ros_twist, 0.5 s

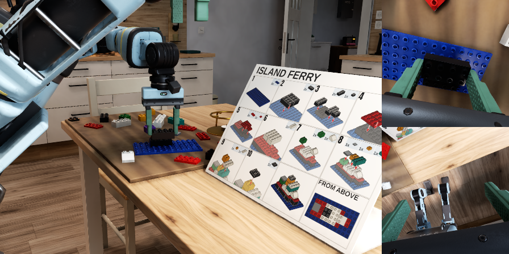R 419 -199 371, 0 0 -100, 0 -100 0, 110. L 473 155 74, -1 0 -100, -99 13 1, 62. Base. Camera 190 -823 341, 34 91 -25, 94 -35 0

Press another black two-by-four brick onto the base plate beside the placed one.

right_twist: {linear: {x: 0.000, y: 0.000, z: 0.000}, angular: {x: 0.00, y: 0.00, z: 0.00}}
right_gripper: {position: 0.110}
left_twist: {linear: {x: -0.002, y: 0.001, z: -0.022}, angular: {x: 0.01, y: -0.02, z: 0.00}}
left_gripper: {position: 0.051}
cmd_vel: {linear: {x: 0.000, y: 0.000}, angular: {z: 0.000}}
